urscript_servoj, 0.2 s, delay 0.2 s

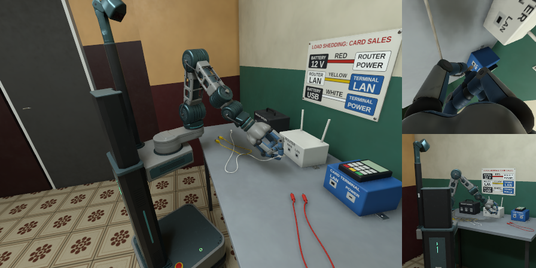R joints 6 82 10 135 -17 -12 -17, 337 -473 114, 31 -71 -64, 24 -59 77, 0, tips 0 -18 158, -23 0 97, 0 1 150, 15 0 128. Torso joints 547. Base. Camera -264 -824 497, 51 77 -39, 81 -58 -10
servoj([0.1006, 1.4345, 0.1687, 2.3533, -0.2946, -0.2160, -0.2908])
rq_move(255)
set_thumb([0.000, -0.018, 0.158])
set_index([-0.023, 0.000, 0.097])
set_middle([0.000, 0.001, 0.150])
set_ring([0.015, 0.000, 0.128])
set_torso([0.547])
set_base([0.000, 0.000, 0.0000])

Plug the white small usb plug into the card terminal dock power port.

servoj([0.1952, 1.4044, 0.3658, 2.2073, -0.3322, -0.3505, -0.3391])
set_thumb([0.000, 0.000, 0.148])
set_index([-0.023, 0.000, 0.099])
set_middle([0.000, -0.011, 0.141])
set_ring([0.018, 0.000, 0.125])
set_base([0.000, 0.000, -0.0005])
